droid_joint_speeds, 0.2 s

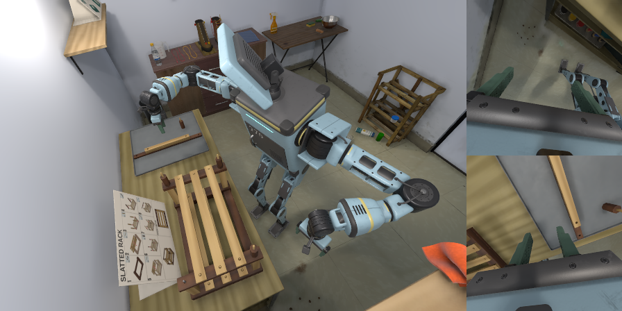R joints 102 81 -80 99 90 -96 49, 413 -513 249, 0 -1 -100, -52 -85 0, 46. L joints 116 101 -116 135 -103 80 -145, 261 435 135, 0 -1 -100, 0 -100 1, 110. Torso joints 482. Base. Camera 623 511 1084, -35 -53 -77, -77 63 -9

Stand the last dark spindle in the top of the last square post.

[-0.29, 0.59, -0.09, 0.08, 0.00, 0.38, -1.55, 0.58, 0.00, 0.00, 0.00, 0.00, 0.00, 0.00, 0.00, 0.00, 0.000, 0.000, 0.000, 0.00]
